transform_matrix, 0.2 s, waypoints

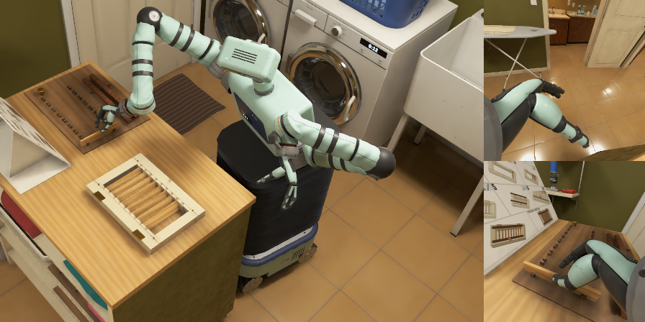R 614 -264 54, 61 10 -79, 17 -99 0, 8, tips 13 25 104, 13 54 105, 5 36 62. L 371 398 255, 72 2 -69, 26 -93 25, 81, tips 13 10 103, 18 -89 104, 3 -89 105. Base. Camera 1101 1128 1505, -43 -52 -74, -83 55 10
right matrix: 0.776 0.172 0.607 0.614 0.138 -0.985 0.103 -0.264 0.615 0.004 -0.788 0.054; gripper: 0.008; thumb: 0.013 0.025 0.104; index: 0.013 0.054 0.105; middle: 0.005 0.036 0.062
left matrix: 0.640 0.262 0.723 0.371 0.361 -0.932 0.018 0.398 0.678 0.250 -0.691 0.255; gripper: 0.081; thumb: 0.013 0.010 0.103; index: 0.018 -0.089 0.104; middle: 0.003 -0.089 0.105
base: 0.000 0.000 0.000

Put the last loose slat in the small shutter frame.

right matrix: 0.779 0.177 0.602 0.613 0.138 -0.984 0.112 -0.263 0.612 -0.004 -0.791 0.054; middle: 0.005 0.037 0.062
left matrix: 0.638 0.261 0.724 0.370 0.361 -0.933 0.018 0.398 0.680 0.249 -0.689 0.255
base: 0.000 0.001 0.000
